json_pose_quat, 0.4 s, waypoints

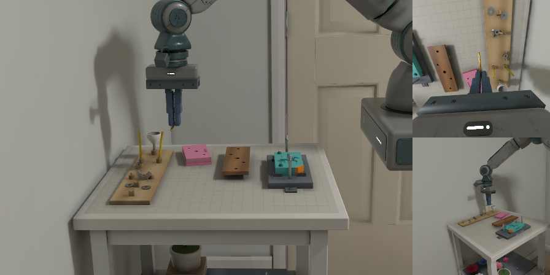R 623 177 936, 2 0 -100, 100 -2 2, 3. Base. Camera 439 1438 1242, 9 -96 -26, -100 -8 -4
{"arm": {"position": [0.623, 0.177, 0.936], "rotation": [0.006, 0.715, 0.699, 0.006], "gripper": 0.003}, "base": [0.000, 0.000, 0.000]}

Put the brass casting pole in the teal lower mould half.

{"arm": {"position": [0.468, 0.193, 0.911], "rotation": [0.003, 0.709, 0.705, 0.005], "gripper": 0.001}}
